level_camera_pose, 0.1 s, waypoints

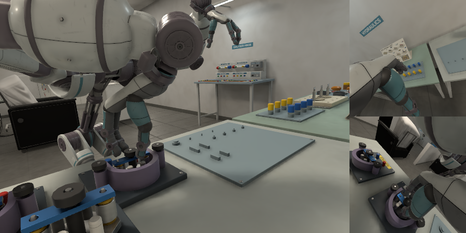R -112 165 432, -4 100 3, -88 -5 47, 34, tips 21 31 153, 34 85 154, 9 85 154. L 247 -106 1103, 0 100 0, -83 0 55, 119, tips 22 14 152, 30 -130 154, 6 -130 154. Camera 241, -2 23 97, 100 7 0
R472541358496600503412495547034t500500500i500500500m500500500 L562473526500600500417500555119t500500500i500500500m500500500

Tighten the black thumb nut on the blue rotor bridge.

R472541358497600502412496547029t500504500i499496500m500495500
